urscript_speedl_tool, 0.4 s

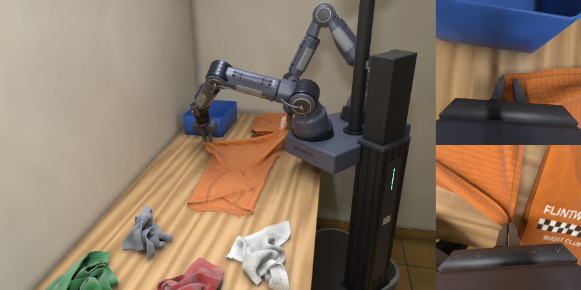R 311 717 1755, 0 100 0, -6 0 100, 3. L -92 792 1802, 10 93 36, 96 0 -28, 18. Base. Camera 809, -2 41 91, 100 5 0

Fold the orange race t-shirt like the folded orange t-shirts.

speedl(in_tool([0.000, 0.000, 0.000, 0.00, 0.00, 0.00]), a=5) # right
rq_move(255) # right
speedl(in_tool([0.001, 0.010, 0.000, 0.00, 0.01, 0.00]), a=5) # left
rq_move(229) # left
set_base([0.000, 0.000, 0.000])
